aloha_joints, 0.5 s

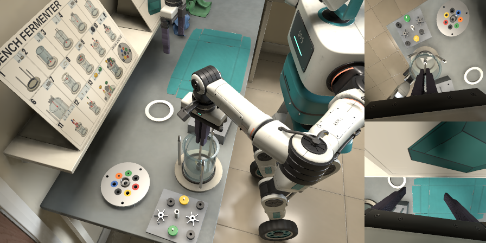R joints 103 37 -96 76 -80 94 -118, 550 -239 232, 0 0 -100, -39 -92 0, 128. L joints 105 50 -102 106 -80 87 -70, 447 230 195, -1 0 -100, 83 -56 0, 7. Torso joints 386. Base. Camera 501 791 973, 1 -63 -77, -100 -2 0
[1.841, 0.865, -1.777, 1.842, -1.395, 1.525, -1.214, 0.05, 1.798, 0.644, -1.683, 1.322, -1.400, 1.636, -2.068, 1.00, 0.386, 0.000, 0.000, 0.000]

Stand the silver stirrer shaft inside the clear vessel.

[1.804, 0.868, -1.789, 1.846, -1.425, 1.491, -1.213, 0.00, 1.798, 0.645, -1.683, 1.323, -1.400, 1.636, -2.067, 1.00, 0.386, 0.000, 0.000, 0.000]
